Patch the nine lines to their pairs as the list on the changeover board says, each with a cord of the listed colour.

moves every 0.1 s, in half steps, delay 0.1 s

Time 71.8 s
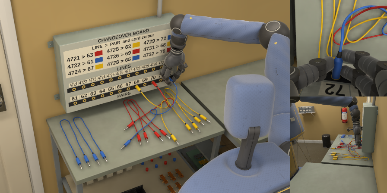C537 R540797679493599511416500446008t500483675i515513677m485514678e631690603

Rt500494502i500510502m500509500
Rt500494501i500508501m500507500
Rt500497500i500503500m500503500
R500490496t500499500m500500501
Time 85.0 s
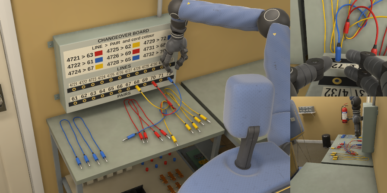C537 R541777675496600508411501453021t500478676i515521678m485521678e630674596

R505504485509490505500
R503502490506494504500
hold
hold
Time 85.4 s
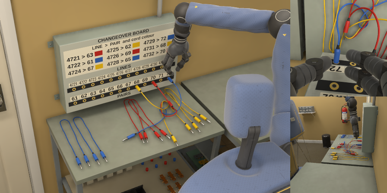C537 R542778674492599513414500449022t500477676i515521678m485521678e636675596

hold
hold
R506498478497500499500t500499500i500501500m500501500
R511502457494502496500e507496497
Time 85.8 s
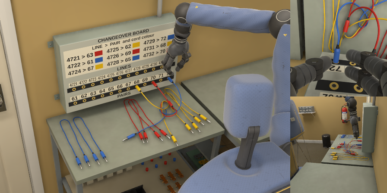C537 R543778673492599513414500449022t500477676i515521678m485521678e637675596

R512512433491514495500e506500500
R509524419489524494500e506510504
R505530431489528494500
R500526452492526497500
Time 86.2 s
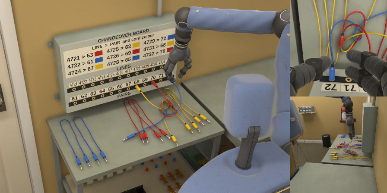C537 R545782659497600507409500460023t500476676i515522678m485522678e639675596

R499514477495514498500
R501502491
hold
hold
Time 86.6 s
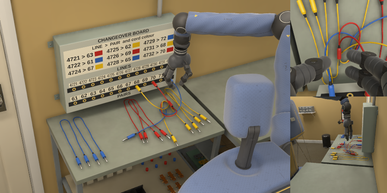C537 R545785655499600505405500468024t500476676i515522678m485522678e639676596

R503504480500512500500
R507514463500524500500
R510536449500530500500
R509554442500532500500e523534510
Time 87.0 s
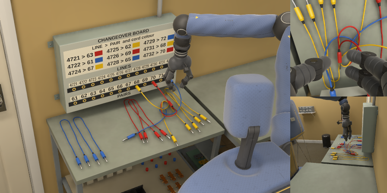C537 R546788649499600505402500480024t500476676i515522678m485522678e643679597

R507556458500520500500e514530509
R500542478
R498522490
hold
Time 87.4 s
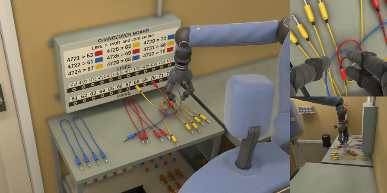C537 R547800642500600505400500492024t500476676i515522678m485522678e645684598

hold
R501496497500502500500
hold
R499502498500508500500
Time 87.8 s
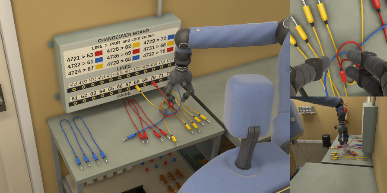C537 R547800642500600504400500493024t500476676i515522678m485522678e645684598

R497512497500520500500t500505499i500496499m500496499
R497526497500538500500t500502500i500497500m500497500
R495538498498556501500t500504499i500497499m500497499e489536515
R495548498498564501500t500510497i500492498m500492498e487540516
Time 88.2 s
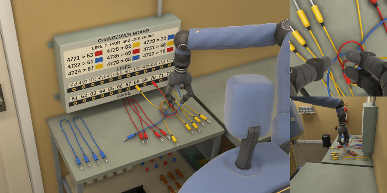C537 R547804642501600504401500515018t500479676i515520677m485520677e643689601

R496558495498560501500t500501500i500499500m500499500e490548517
R496556495501544502500t500506498i500495499m500495499e493546516
R499548496501522502500t500495503i500503502m500503502e496538512
R499536496500506500500t500496502e495528509
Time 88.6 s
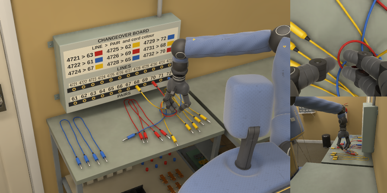C537 R546817642502600502414500551009t500484674i515515677m485516677e642697604

R499526498e494522507
R499516498t500504500i500496500m500496500e500516504
Rt500505500i500495500m500495500e501508502
Ri500495500m500495500
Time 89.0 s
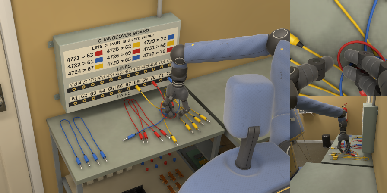C537 R546823642502600502415500552011t500482676i515516678m485516678e641699604

Rt500504500i500495500m500495500
Rt500504500i500495500m500495500
Rt500505500i500495500m500495500
Rt500505500i500495500m500494500
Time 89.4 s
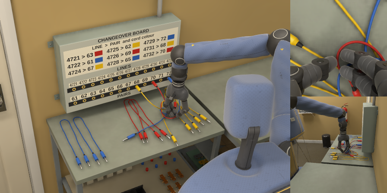C537 R546823642501600502415500552001t500487677i515511678m485512678e641699604

Rt500505500i500494500m500494500
Rt500506499i500494499m500493499
Rt500507499i500494499m500493499
Rt500509496i500492496m500492496
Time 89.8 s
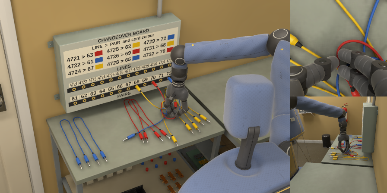C537 R546823642501600502415500552000t500490678i515507679m485508680e641699604

Rt500516492i500486494m500486494
Rt500522488i500481491m500481491
Rm500483492
Ri500483492
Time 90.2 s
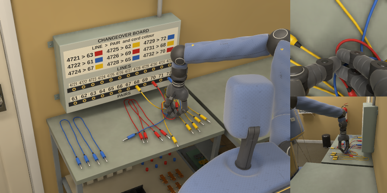C537 R546823642501600502415500552000t500493676i515506679m485503678e641699604

Rt500519490
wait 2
Rt500516491i500486493m500489494
Rt500504496i500497496m500501498
Rt500490499i500510499m500513500
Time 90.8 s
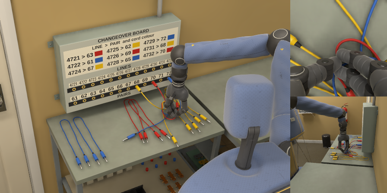C537 R546823642501600502415500552000t500493676i515506679m485503677e641699604

Rt500485501i500515500m500518501
Rt500483502i500516501m500517502
Rt500491501i500510501m500510501
Rt500497500i500506500m500503500
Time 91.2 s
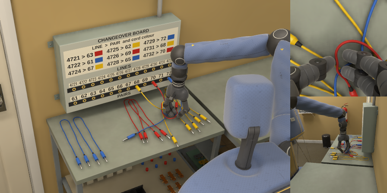C537 R546823642502600502415500552019t500478677i515520678m485520678e641699604

Rt500501500
hold
hold
Ri500499500
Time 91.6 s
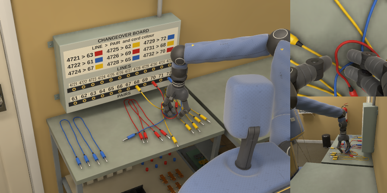C537 R546823642502600502415500552022t500478677i515523678m485521678e641699604

R499492496
R497492493500516500500m500499500
R492498486499542503500i500499500
R491506484497544503500
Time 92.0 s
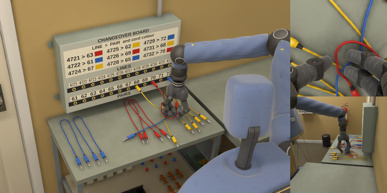C537 R545822641501600502423500564021t500478677i515522678m485520678e642701604

R496514491i500499500
R499512496498504501500e499510503
Rm500501501e498500501
hold
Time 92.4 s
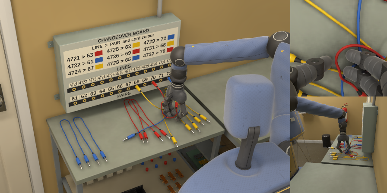C537 R545824640500600500430500571019t500478677i515521678m485519677e642702605

Ri500499501
Rm500502502
Rm500503502
hold
Rt500505500i500493500m500497501
R500502496m500496501
R500500496t500505500i500493499
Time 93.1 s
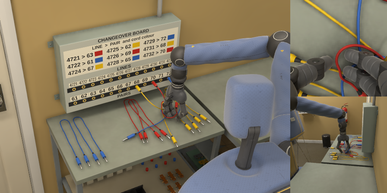C537 R545824640500600501430499571013t500481677i515516679m485518678e642702605

Rt500505500i500493499m500499500
Rt500505500i500494500
Rt500505500i500495500
R506494493500498500500t500505500i500495500
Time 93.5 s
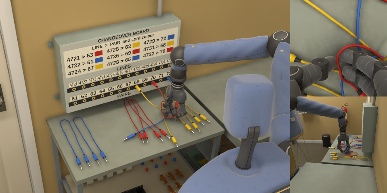C537 R545824640500600501430500571004t500487677i515509679m485518678e642702605

R509480486500490500500t500505500i500494499
R513466478499482498500t500506500
R513458469501474497500t500506499i500495499
R514462460501468497500t500505498i500496498m500496499
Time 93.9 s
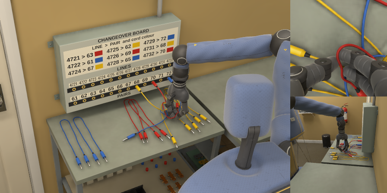C537 R547818636501600501421500561000t500491678i515507679m485518679e646698603

R515476451499464498500t500511495i500489496m500490497
R513492445500460500500t500518491i500484493m500485495e519490493
R508504445500458500500t500519490i500483492m500484494e513494495
R496514448499462498500i500484492e503502501
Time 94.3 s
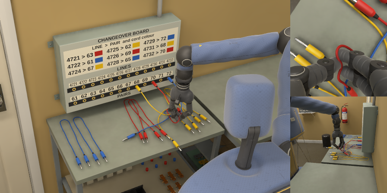C537 R550816625500600502406500535000t500496675i515504678m485512677e650695601

R483522453497470499500e483510507
R478526461497476499500e480512508
R479526470500480500500
R485518478500486500500
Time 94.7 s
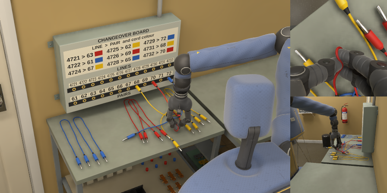C537 R546822616501600502401500516000t500496675i515504678m485511677e646696602

hold
hold
R499496498
hold
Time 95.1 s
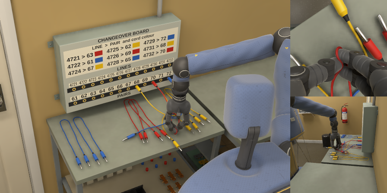C537 R545823615501600502401500513000t500496675i515504678m485511677e645697603

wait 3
Ri500485493
Rt500507495i500493495m500495497
Rt500492500i500507499m500504500
Rt500481502i500517501m500511502
Rt500479503i500519502m500513503
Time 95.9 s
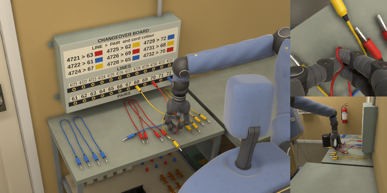C537 R545823615501600502401500513000t500489675i515510677m485514676e645697603

Ri500515501m500510502
Rt500495500i500506500m500504500
hold
hold
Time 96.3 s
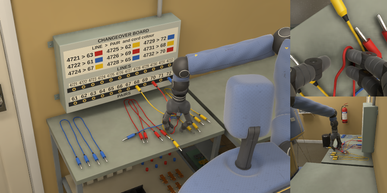C537 R545823615501600502401500513024t500476676i515523678m485523678e645697603

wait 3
R499494496
R499480496
R500460496
R502438488498498501500e517474489
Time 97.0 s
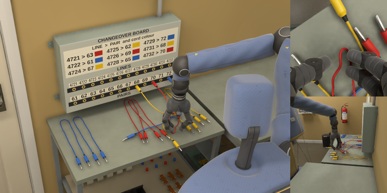C537 R545819615501600502401500513024t500476676i515523678m485523678e646695602

R506426478494494502500e522466485
R511426463489490500500
R514434454485488500500
R512450459485490500500
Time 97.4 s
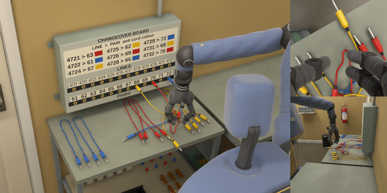C537 R547804608499600495400500506024t500476676i515523678m485523678e651688599

R510464470489492500500
R502482482
R499492492
hold
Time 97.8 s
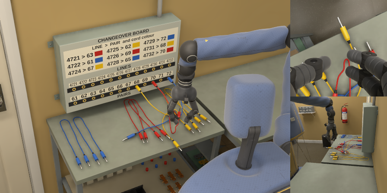C537 R548799604499600490400500503024t500476676i515523678m485523678e653686598

hold
R500482506504500499500e496474491
R500462517511500500500e491444478
R499442541517502500500e497444475
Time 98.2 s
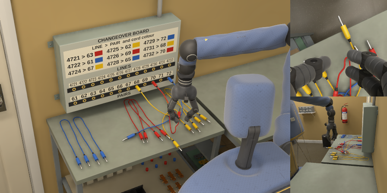C537 R549796606500600493400500503024t500476676i515523678m485523678e653680595

R501436566519504499500e497460482
R500460597514504499500e491484495
R501494611508504499500e481506507
R500536597504504500500e477526518
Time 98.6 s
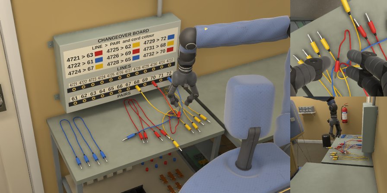C537 R549788626500600503400500506024t500476676i515523678m485523678e650675593

R498564572504504500500
R501562540
R500544515
R501522502
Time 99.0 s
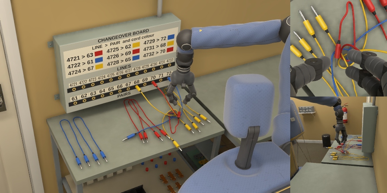C537 R549800638500600504400500508024t500476676i515523678m485523678e647682597

hold
R499498496500500500500
hold
hold
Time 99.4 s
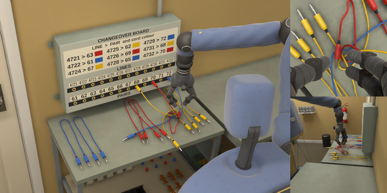C537 R549801638500600504400500508024t500476676i515523678m485523678e647682597

R500514500502502499500t500503500i500497500m500497500
R501532504502506499500t500504499i500497499m500497499
R503552507502508499500t500502500i500497500m500497500e493530514
R503562507503508501500t500504499i500496499m500496499e491534514
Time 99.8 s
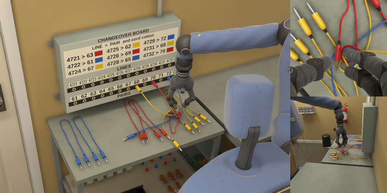C537 R550808639501600505401500511019t500479676i515520678m485520677e646686599

R501560504503506501500t500510496i500491497m500492497e493536514
R500544500t500502500i500498500m500499500
R499530498t500497501i500502501m500502501
R499520498t500494503m500504502
